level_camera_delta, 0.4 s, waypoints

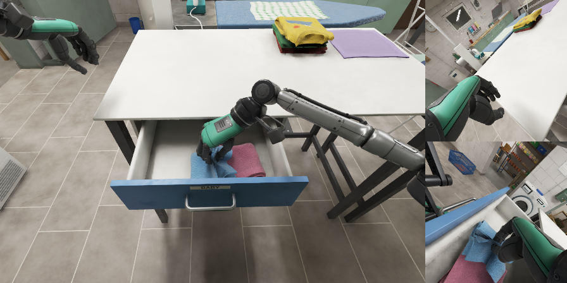R 5 451 317, -8 100 -2, -96 -8 -25, 1, tips 13 41 123, 17 58 125, 4 57 125, -13 52 121, -28 54 109. L -322 270 489, 12 98 14, -42 18 -89, 23, tips 15 -28 124, 21 -66 125, 4 -66 125, -13 -66 122, -28 -68 109. Base. Head 0 42. Camera 1283, 0 76 65, 100 0 0

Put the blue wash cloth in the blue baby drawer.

R446462504501509500499t507533482i503479491m501490495r500500501l500500500 L500500500500500500501t500500500m500500500r500500500l500500500 B500500500
